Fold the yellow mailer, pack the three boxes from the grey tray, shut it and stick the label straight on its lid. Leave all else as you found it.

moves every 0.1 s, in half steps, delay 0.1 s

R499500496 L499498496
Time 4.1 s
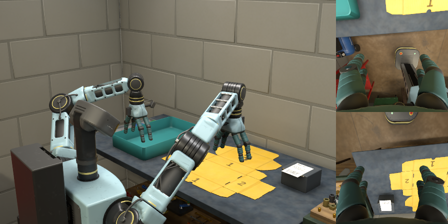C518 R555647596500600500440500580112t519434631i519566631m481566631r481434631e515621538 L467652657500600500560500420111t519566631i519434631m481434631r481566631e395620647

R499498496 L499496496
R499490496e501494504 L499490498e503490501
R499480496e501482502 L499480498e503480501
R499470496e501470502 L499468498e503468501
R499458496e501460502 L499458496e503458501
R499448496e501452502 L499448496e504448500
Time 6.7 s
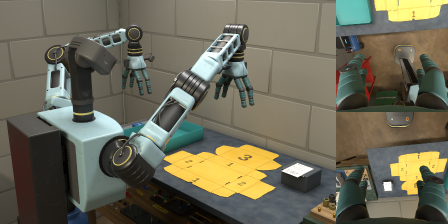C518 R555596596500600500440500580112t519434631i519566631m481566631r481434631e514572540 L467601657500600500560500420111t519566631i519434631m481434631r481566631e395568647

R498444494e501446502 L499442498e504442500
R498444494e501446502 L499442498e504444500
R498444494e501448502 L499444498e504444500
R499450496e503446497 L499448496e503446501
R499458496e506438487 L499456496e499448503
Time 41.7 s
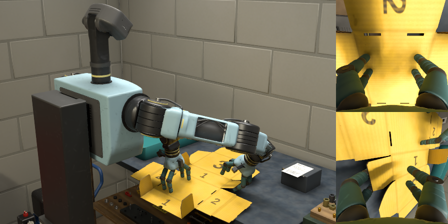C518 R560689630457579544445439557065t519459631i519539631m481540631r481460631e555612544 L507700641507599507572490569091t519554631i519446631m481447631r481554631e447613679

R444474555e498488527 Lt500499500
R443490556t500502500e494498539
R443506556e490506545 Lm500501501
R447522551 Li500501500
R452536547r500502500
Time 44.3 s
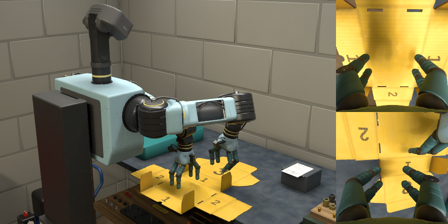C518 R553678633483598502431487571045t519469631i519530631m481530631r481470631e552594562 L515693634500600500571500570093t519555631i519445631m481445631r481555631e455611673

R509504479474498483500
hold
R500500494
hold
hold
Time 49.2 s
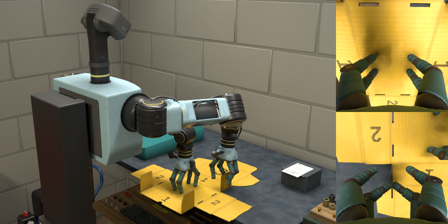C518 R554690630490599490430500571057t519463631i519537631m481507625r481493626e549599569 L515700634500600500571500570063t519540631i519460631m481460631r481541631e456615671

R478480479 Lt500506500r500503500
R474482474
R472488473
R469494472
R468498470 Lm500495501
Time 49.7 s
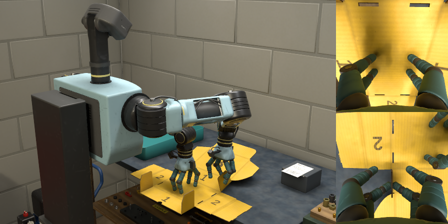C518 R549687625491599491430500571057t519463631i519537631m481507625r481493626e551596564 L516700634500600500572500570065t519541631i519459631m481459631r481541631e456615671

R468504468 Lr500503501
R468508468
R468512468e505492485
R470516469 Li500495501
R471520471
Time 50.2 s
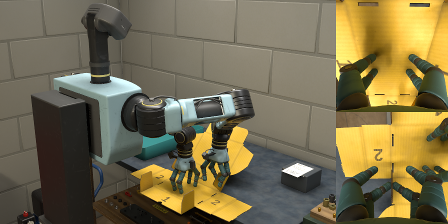C518 R543688620491599491430500571057t519463631i519537631m481507625r481493626e553593560 L516700634500600500572500570067t519542631i519459631m481459631r481541631e456615671

R474524472
R474528474e504516490 Lt500501500i500499500m500499500r500500501
R478532477e504530488 Lt500495500i500506500m500506500r500493500
R478536479 Lt500490500i500513499m500513499r500487499
R482538481 Lt500488500i500516499m500516499r500483499
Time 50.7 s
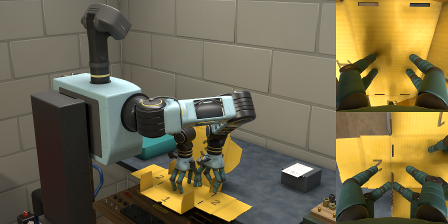C518 R538693615491599491430500571057t519463631i519537631m481507625r481493625e554596557 L515700634500600500572500570065t519542631i519461631m481460631r481539631e456616671

R484538483 Li500515499m500515499r500485499
R491530489 Lt500492500i500509500m500509500r500492500
Lt500495500i500502500m500504500r500499500
Lt500497500i500499500m500501500r500503500
Lt500498501i500497501m500500501r500504501
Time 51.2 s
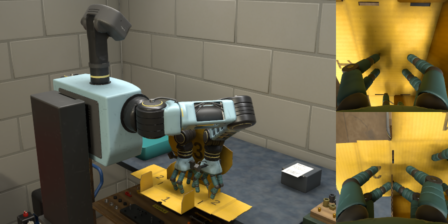C518 R537696613491599491430500571057t519463631i519537631m481507624r481493625e554598557 L515700634500600500572500570056t519539631i519467630m481464630r481531630e456616671

Lt500499500i500496501m500499501r500506501
Lm500498501
L490510496504500499500t500500501i500495501r500507501
L474490484510498492500t500501501i500493501m500496501r500508501
L455470464516496487500t500502500i500491501m500493501r500510501
L436456437521492478500t500503500i500491501r500507500e503466507
L430452412526492474500
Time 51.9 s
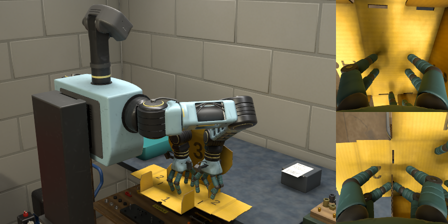C518 R537696613491599491430500571057t519463631i519537631m481507624r481493625e554598556 L510697629506600507570490571065t519541631i519460631m481460631r481540631e455613673

L435458393530490473500
L449468380530490473500
L469476370530490473500
L481498378526492474500
L487526398523494478500
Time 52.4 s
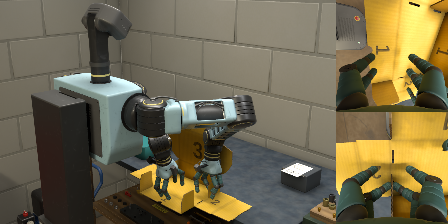C518 R537696613491599491430500571057t519463631i519537631m481507624r481493625e554598557 L501691606523593529561463570068t519542631i519458631m481458631r481542631e466613658

L493554434517496482500e518564415
L505574474e488578453
L522570511504500494500e474568489
L537548539e477538512
L539526543
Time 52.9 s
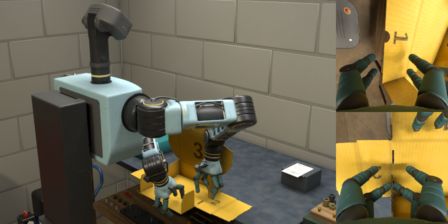C518 R537696613491599491430500571057t519463631i519537631m481507624r481493625e554598557 L504702601530588536556453568068t519542631i519458631m481458631r481542631e466625648

L528510532
hold
L505500507
hold
hold
L498486501500500494500t500495500i500505500m500501500r500494500
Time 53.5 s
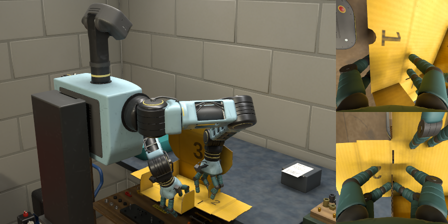C518 R537696613491599491430500571057t519463631i519537631m481507624r481493625e554598557 L507704604530588536557453568068t519542631i519457631m481455631r481542631e465625650

L494472500500500485500t500489500i500511500r500488500
L491460499500498478500t500489500i500511500m500501500r500488500
L491454499499498477500t500488500i500498500r500488500
L496454501499498477500t500495500i500501500m500502500r500495500
L500456504499498477500t500495498i500511498m500513500r500491498
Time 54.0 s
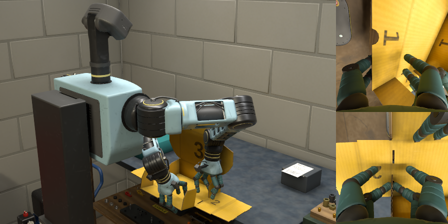C518 R537696613491599491430500571057t519463631i519537631m481507624r481493625e554598557 L507697604540584536551447568051t519529631i519462632m481454631r481530631e465623653

L504462509499498477500t500488496i500528494m500529497r500479494
L507466512499498477500t500479492i500540486m500544490r500467486
L514470518499496477500t500481493i500536486m500541488r500470486
L517474521499496477500t500482493i500531486m500536485r500474487
L520480522t500513506i500483508m500495503r500521509
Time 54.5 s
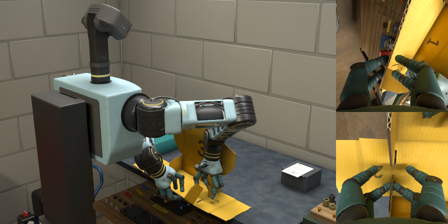C518 R537696614491599491430500571057t519463631i519537631m481506623r481493625e554598557 L508690606552577536541440569000t519511625i519495622m481483627r481499620e465620656

L522486523t500516507i500476510m500492505r500528512
L524492523t500518507i500472510m500491505r500532511
L523498521t500506502i500485504m500496502r500515504
L523504519t500499500i500498500m500501501r500502500
L521506520i500505499m500504500
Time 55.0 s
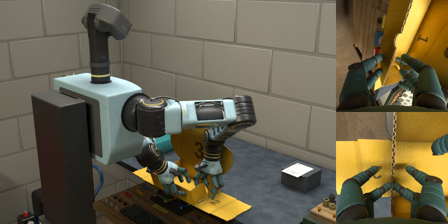C518 R537696613491599491430500571057t519463631i519537631m481507624r481493625e554598557 L512688610556574536537438569039t519526632i519471633m481470633r481527632e464618659

Li500505499m500507500
Lm500509499
Lm500510499
L504502505m500510498r500499500
Lm500510498
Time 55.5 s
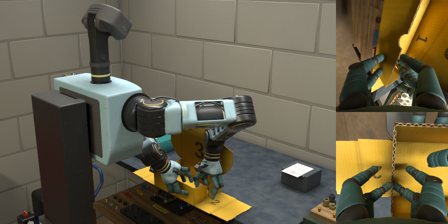C518 R537696613491599491430500571057t519463631i519537631m481507624r481493625e554598557 L514688612556574536537438569031t519524632i519476632m481472633r481524631e464618659

Lm500510498
Lm500511498
Rt500502500i500497500 Lm500511497
Rt500516501i500489501 Lm500512497
Rt500517501i500485498
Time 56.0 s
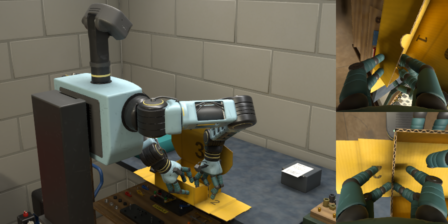C518 R537696613491599491430500571051t519467631i519534631m481507624r481493625e554598557 L515688612556574536537438569031t519524632i519476632m481474632r481523631e464618659

Rt500518499i500485498 L501500502m500512497
Rt500519496i500485497
Rt500519495i500486496 Lm500513497
Rt500517495i500486495
Rt500512496i500486494 Lm500513496
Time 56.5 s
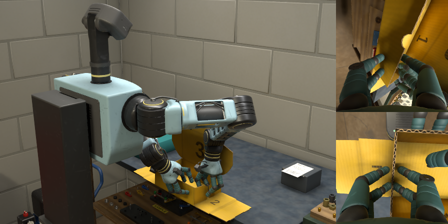C518 R537696613491599491430500571001t519496627i519513628m481507624r481493625e554598557 L514689612556574536537438569031t519524632i519476632m481475632r481523631e464618659

Rt500514495i500487494 Lm500513496
Rt500516493i500487494
hold
Rt500508495
Rt500509492i500484493 Lm500512497
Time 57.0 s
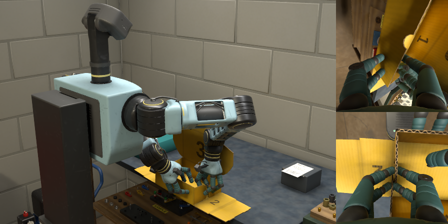C518 R537696613491599491430500571000t519501627i519515628m481507624r481493625e554598557 L514689612556574536537438569031t519524632i519476632m481477631r481523631e464618659

hold
Rt500510492
Ri500485493
Ri500488495m500492497r500509496 L498492501500502500500t500501499i500499499m500510497r500502500
Rm500493497 L484472498498510505500m500509497
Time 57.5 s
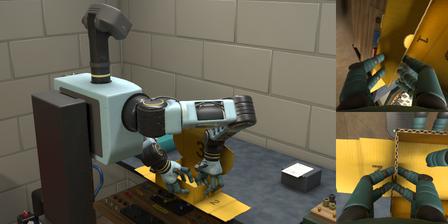C518 R537696613491599491430500571000t518500626i519513627m481507624r481493625e554598557 L514689612556574536537438569031t519524632i519476632m481477631r481523631e464618659

Rt500510493 L472452494494516513500
L464436486489518526500t500501500i500499500m500506498
Rm500492496 L460432486486514536500m500496501
L456436498485502543500m500491502
L453446512486492545500m500491503
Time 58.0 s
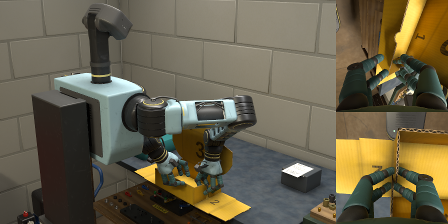C518 R537697613491599491430500571000t519500626i519514627m481507624r481493625e554598557 L509678610548584527551448569033t519525631i519475631m481483629r481525631e461611666

L449456529485484543500
R499508496495502504500 L447464541482480540500
R500512500489508511500 L444470553479474534500m500498500
R501516504484514515500 L443476562476468527500
R501516504486512514500 L443482568473464518500
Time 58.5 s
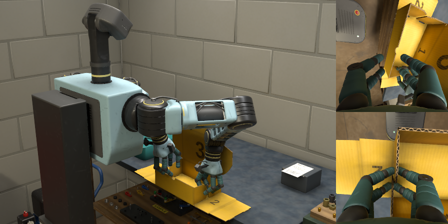C518 R537697613487599488432500573000t519500626i519514627m481507624r481494625e553600558 L498670617521596520553472580033t519525631i519475631m481476631r481525631e452608676

L446488574471462509500
L448492575471460503500e383496567
L451494576471460499500
R502510499 L453494575473460496500
L453494575473460496500
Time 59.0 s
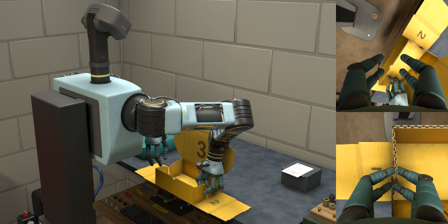C518 R537697614482597485435500576000t519500626i519514627m481507623r481494625e553601559 L487668631514599504530492595033t519525631i519475631m481475631r481525631e429608689

L451496576473460496500
L451498576473460496500
L452500573473460496500
L450506570473460496500
L450514568473460496500
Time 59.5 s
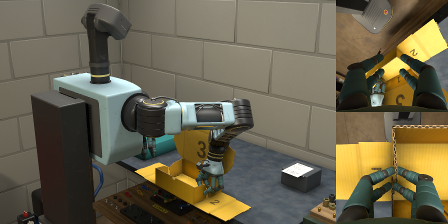C518 R537697614482597485435500576000t519500626i519514627m481507623r481494625e553601559 L477667646518598489502511599033t519525631i519475631m481475631r481525631e400606692

L449520566473460496500
L448528564472460494500
L447534562472460494500
L447536560473460496500
L446538559473460496500
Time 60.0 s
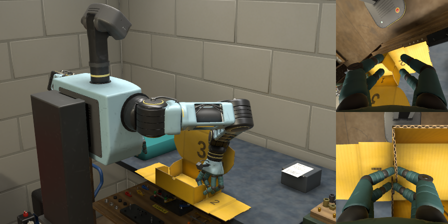C518 R537697614482597485435500576000t519500626i519514627m481507623r481494625e553601559 L466673660528593474474533591033t519525631i519475631m481475631r481525631e378602685

L446538559473460496500
L446540559473460496500
L446540559473460496500
L446540559473460496500
L446540559473460496500
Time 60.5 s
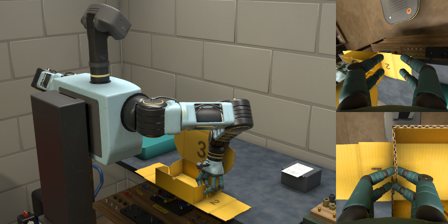C518 R537697614482597485435500576000t519500626i519514627m481507623r481494625e553601559 L456680671538586466454549574033t519525631i519475631m481475631r481525631e367599679

L445540557473460496500
L445540557474458495500
L450536553476462495500
L465524536483474496500
hold
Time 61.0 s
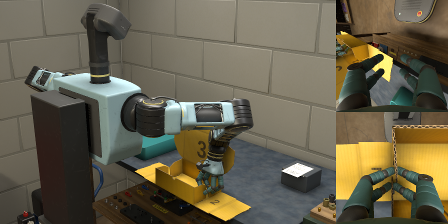C518 R537697614482597485435500576000t519500626i519514627m481507623r481494625e553601559 L445688682551578463439563548033t519525631i519475631m481475631r481525631e364597676

hold
L500500500
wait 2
Lt500503501i500496501m500497501r500503501
Lt500515503i500485503m500485503r500515503
Lt500529503i500471503m500471503r500529503
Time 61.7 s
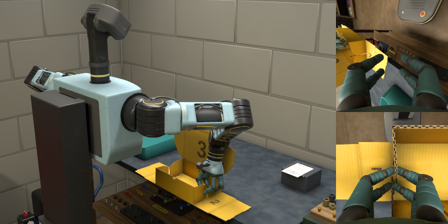C518 R537697614482597485435500576000t519500626i519514627m481507624r481494625e553601559 L444689684553576463438565544041t519529632i519471632m481472632r481528632e364597676

Lt500533500i500464500m500464500r500534500
Lt500527497i500471497m500471497r500529497
hold
Lt500507498
Lr500504499
